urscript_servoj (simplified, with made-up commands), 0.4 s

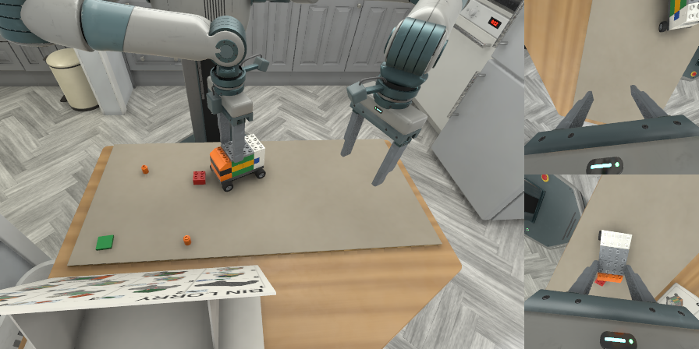R joints 97 6 -96 96 -85 84 -26, 540 82 113, 0 0 -100, 91 42 0, 63. L joints 108 50 -109 89 -79 85 -27, 651 368 157, 0 0 -100, -90 -43 0, 90. Torso joints 567. Base. Camera 1064 92 594, -67 9 -74, 8 100 5
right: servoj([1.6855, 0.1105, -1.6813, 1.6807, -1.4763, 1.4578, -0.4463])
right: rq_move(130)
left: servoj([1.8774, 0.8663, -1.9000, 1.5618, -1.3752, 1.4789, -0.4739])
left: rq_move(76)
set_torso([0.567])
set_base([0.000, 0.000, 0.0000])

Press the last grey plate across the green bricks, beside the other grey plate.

right: servoj([1.6853, 0.1093, -1.6819, 1.6791, -1.4759, 1.4580, -0.4467])
right: rq_move(110)
left: servoj([1.8773, 0.8669, -1.9001, 1.5627, -1.3756, 1.4784, -0.4733])
set_base([0.000, 0.000, 0.0002])
